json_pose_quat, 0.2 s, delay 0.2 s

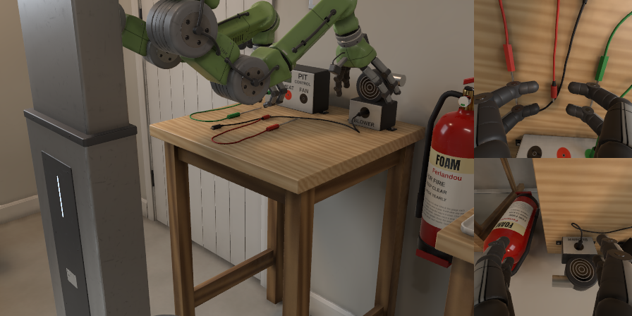R 538 -249 141, 47 -5 -88, 1 100 -6, 126, tips 18 -74 147, 18 74 147, -18 74 147, -18 -74 147. L 501 79 47, 0 0 -100, -7 100 0, 38, tips 18 27 131, 18 -27 130, -18 -27 130, -18 27 131. Base. Camera -568 -978 454, 63 69 -36, 74 -68 -1
{"right": {"position": [0.538, -0.249, 0.141], "rotation": [0.241, -0.004, 0.970, -0.028], "gripper": 0.126, "thumb": [0.018, -0.074, 0.147], "index": [0.018, 0.074, 0.147], "middle": [-0.018, 0.074, 0.147], "ring": [-0.018, -0.074, 0.147]}, "left": {"position": [0.501, 0.079, 0.047], "rotation": [0.000, 0.037, -0.999, 0.000], "gripper": 0.038, "thumb": [0.018, 0.027, 0.131], "index": [0.018, -0.027, 0.130], "middle": [-0.018, -0.027, 0.130], "ring": [-0.018, 0.027, 0.131]}, "base": [0.000, 0.000, 0.000]}

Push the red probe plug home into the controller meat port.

{"left": {"position": [0.480, 0.075, 0.029], "gripper": 0.022, "thumb": [0.018, 0.021, 0.131], "index": [0.018, -0.017, 0.130], "middle": [-0.018, -0.017, 0.130], "ring": [-0.018, 0.016, 0.131]}}
